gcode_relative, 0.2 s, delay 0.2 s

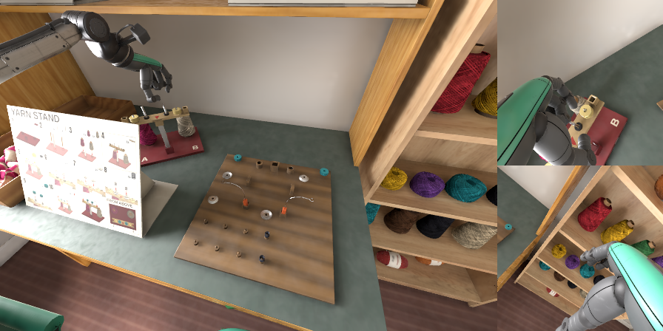R 352 -371 435, 0 1 -100, 100 0 0, 96, tips 15 -12 123, 21 106 124, 4 106 125, -13 107 122, -28 104 102. L 621 387 249, 0 -13 -99, -100 3 -1, 25, tips 16 -20 106, 16 -74 107, 7 -44 74, -10 -40 66, -22 -39 60. Base. Head 12 39. Camera 126 18 508, 70 17 -70, 21 -98 -2

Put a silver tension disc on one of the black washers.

T2 G91 G1 X-30.0 Y-32.5 Z-19.4 A0.4 B-0.4 C-5.6 S24.2
